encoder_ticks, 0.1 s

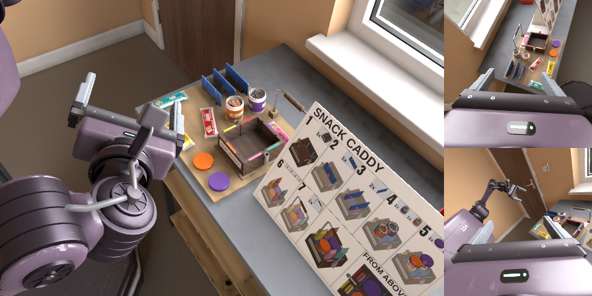R joints 79 47 -55 90 -63 60 -99, 477 -50 507, -31 94 -17, 88 21 -43, 110. L joints 94 137 -71 131 -63 22 -115, 328 474 371, 69 -14 -71, -42 -88 -24, 100. Torso joints 736. Base. Camera 689 -401 894, -15 60 -79, 97 24 0
2950,2583,1427,3069,1337,2736,924,110,3123,3603,1238,3537,1326,2296,735,100,736,0,0,2048

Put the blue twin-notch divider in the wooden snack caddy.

2950,2583,1428,3070,1337,2736,924,110,3106,3533,1132,3490,1373,2262,697,68,736,0,0,2048
